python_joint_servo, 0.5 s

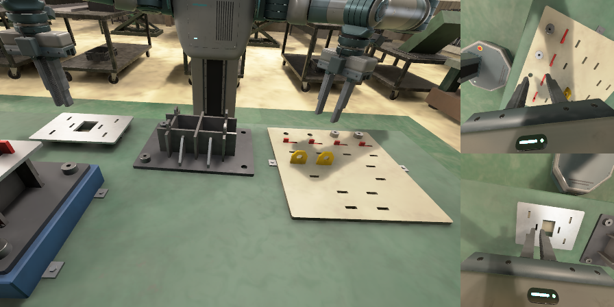R joints 104 67 -104 118 -85 86 -129, 508 -380 93, 0 0 -100, 1 100 0, 13. L joints 91 67 -88 123 92 -91 -2, 487 355 84, 0 -1 -100, 86 52 0, 45. Torso joints 642. Camera 1072 51 358, -80 4 -60, 1 100 6
right.servo_j([1.818, 1.162, -1.810, 2.059, -1.490, 1.509, -2.251])
right.gripper.move(0.013)
left.servo_j([1.587, 1.162, -1.542, 2.148, 1.602, -1.595, -0.039])
left.gripper.move(0.045)
torso.move(0.642)

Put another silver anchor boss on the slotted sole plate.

right.servo_j([1.817, 1.160, -1.811, 2.057, -1.491, 1.509, -2.251])
left.servo_j([1.452, 1.289, -1.587, 2.134, 1.471, -1.475, -0.203])
